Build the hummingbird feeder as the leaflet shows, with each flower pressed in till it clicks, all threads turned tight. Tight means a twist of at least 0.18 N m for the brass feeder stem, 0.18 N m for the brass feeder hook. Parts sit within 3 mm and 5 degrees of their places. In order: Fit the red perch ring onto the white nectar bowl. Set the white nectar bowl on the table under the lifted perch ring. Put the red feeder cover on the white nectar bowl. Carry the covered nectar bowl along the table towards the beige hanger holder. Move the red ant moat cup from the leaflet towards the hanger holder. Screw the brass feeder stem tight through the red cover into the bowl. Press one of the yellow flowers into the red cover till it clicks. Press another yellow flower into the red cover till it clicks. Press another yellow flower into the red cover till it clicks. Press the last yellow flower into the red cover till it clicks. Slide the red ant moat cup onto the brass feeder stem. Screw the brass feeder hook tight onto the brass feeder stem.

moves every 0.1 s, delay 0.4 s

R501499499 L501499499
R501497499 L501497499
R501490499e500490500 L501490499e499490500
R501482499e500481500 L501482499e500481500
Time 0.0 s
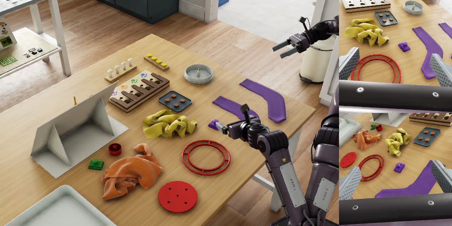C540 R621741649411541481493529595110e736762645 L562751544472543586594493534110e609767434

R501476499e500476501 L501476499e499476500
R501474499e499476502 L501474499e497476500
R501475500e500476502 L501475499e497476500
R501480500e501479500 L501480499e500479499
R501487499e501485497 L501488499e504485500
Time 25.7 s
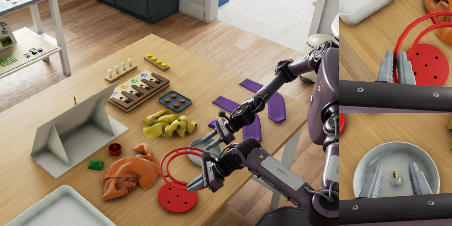C540 R541809572424563483478500597040e639766651 L521779485429570497495499600007e612725423

R520494543500511498500e526491515 L505515550500516500500
R521496544500511498500 L504515550501516500500
R521496544500512498500 L504515551501515500500
R521497544500512497500 L505515551500515500500
R521497545500512497500 L505515550500516500500
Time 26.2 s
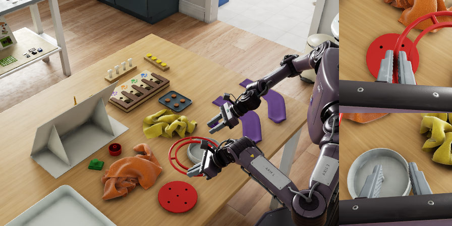C540 R546797585424565492490501599040e646763657 L522788512431570517524500597007e603733429

R521497545500512498500 L504515549501516501500
R521497544500511498500 L504516546501515501500
R521496544500511497500 L504520534500511500500
R520496541500511497500 L503522520500507500500
R513498524 L502515508
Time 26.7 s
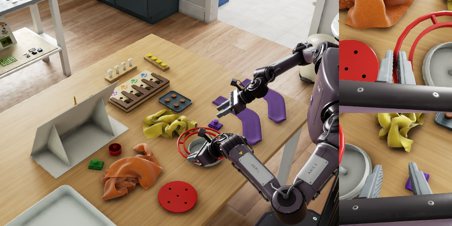C540 R557795610427568508512501599040e660753666 L523797540439571536552500586007e594743440

R505499507501502500500 L501505501
R501499500501501500500
hold
hold
hold
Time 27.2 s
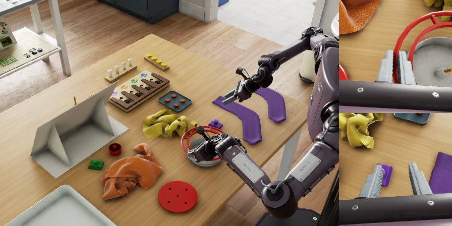C540 R566793629432570519527500596040e668737673 L524806554445570545564501577007e589749449

hold
L501499498
R501500498
L501499498
hold
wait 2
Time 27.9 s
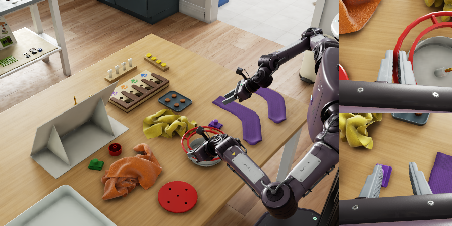C540 R566793629432570520528500596040e668737673 L524806553445570545564500577007e589749449

L501508500
L501516500
L501517499
L500513499
L501511499
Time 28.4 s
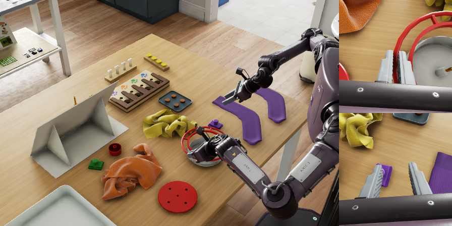C540 R566794629432570520528500596040e668738673 L524806553445570545564500577007e590749449

R502499500 L501511499
L501512500
L501510500
L501506499
hold
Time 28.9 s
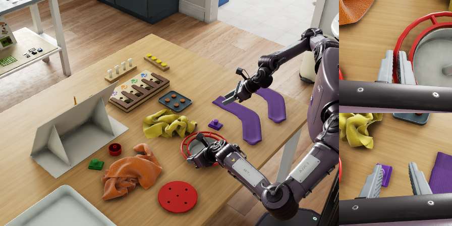C540 R566794629432570520528500596040e668738673 L524815553445570545563500577007e590751450

L501500499500500499500
hold
L501500499
L501500499499500500510
L501500499499500500509
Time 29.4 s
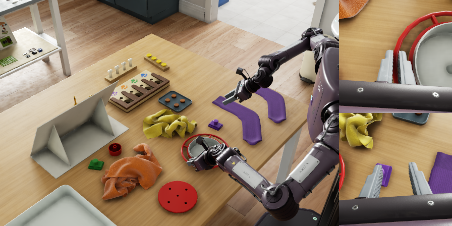C540 R566793629432570520528500596040e668737673 L524819553445570545564500577007e591753451

hold
hold
hold
hold
hold
hold
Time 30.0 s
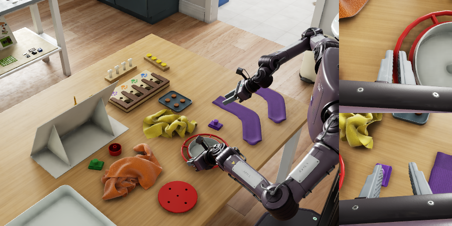C540 R566793629432570520528500596040e668737673 L524819553445571545564500577007e591753451

R488502481500498500460 L500493500
R476505461500496499500 L500487499
R471506453500495499500 L500485499
R471504453500494499500 L500485497501500500484
R472504453500494499500 L499481487500496500500
R473504454500495499500 L496478475500492499500
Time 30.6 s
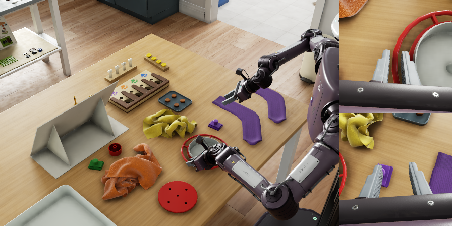C540 R564794626432570519527500596040e666743671 L524818553445571545564500577016e591753451

R473504454499495499500 L493484462500487498500
R472504454499495499500 L491493453499484498500
R472505455500495499500 L491498450499483498500
R472505456500494499500 L490498450499483498500
R473505456499494499500 L490497450499483498500
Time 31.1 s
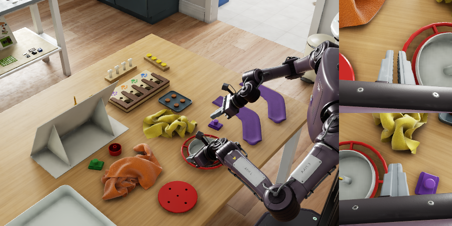C540 R548797600432572512517499599000e645767653 L523808547443571542559499581000e591749447

R473505456499495499500 L492498450499483498500
R473505456499495499500 L492498450499482499500e508489488
R473504456499495500500 L491498450499482499500
R472505456499495500500e471489466 L491498450499482498500
R472505457499495499500 L493501452499484498500
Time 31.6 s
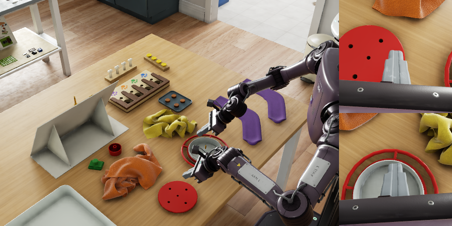C540 R532801575433574505507499600000e624769637 L517806520436574522530499595000e598743437

R473505457499494499500 L495509464499488499500
R474506459499495499500 L497515479500492499500
R480513470499496499500 L500511492
R488518482 L501503499499499500500
R496513494499499501500 L502499501
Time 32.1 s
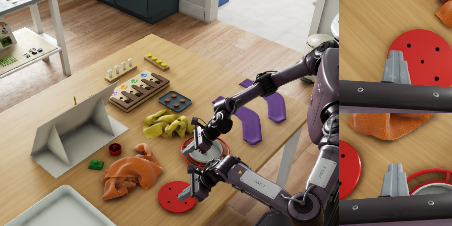C540 R516804550435576499497499600000e608764619 L513806492435576499498499600000e603738431

R500504500
hold
hold
hold
hold
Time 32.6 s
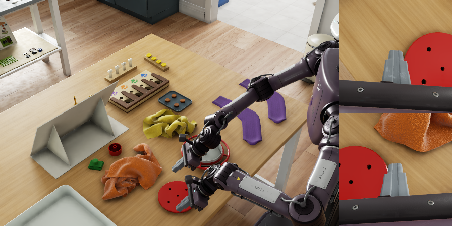C540 R507810534436576494491500600000e601758604 L512811486436577494490500600000e604739431

L501499501
R501499502 L501499502
hold
hold
hold
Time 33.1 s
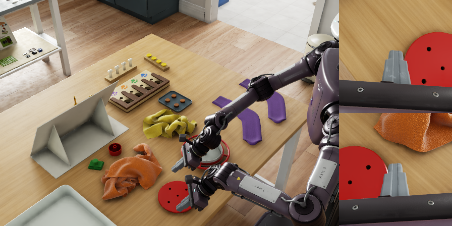C540 R507811535436576494491500600000e601758604 L512811486436577494491500600000e604739431

R503509501 L501509501
R504519502500500499500 L502519501
R503521502 L502520501
R502516500 L501515500
R502514500 L502514500
R502512500 L501512501
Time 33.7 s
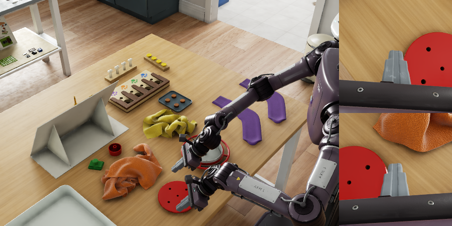C540 R507812535436576494491500600000e601758605 L512812487436577494490500600000e604739431

R502507498 L501507504
R502502495 L501502507
R502499494 L500499508
R502499494 L500498507
L501498505
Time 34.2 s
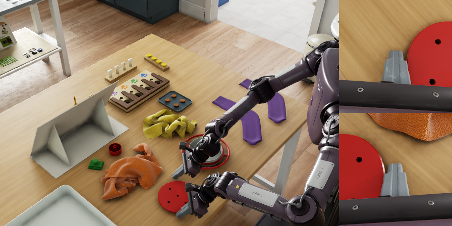C540 R507822535436577494491500600000e601759603 L512822487436577494490500600000e603742432

R502498497
hold
hold
R502491497 L501491504
R503482498 L501482505
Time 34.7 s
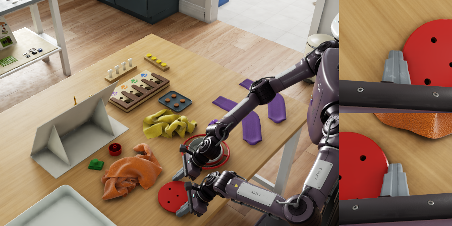C540 R508823533436577495491499600000e601759600 L512823489436577493490501599000e602744434

R506475503 L504475510501501501500
R510473511499500500500 L507473518501502501500
R515477521499502500500e509509523 L511478528501504500500
R520484529499503500500 L514484536501504500500
R523488533499503500500 L516487539501505500500
R523488533499503500500 L516487540501505500500
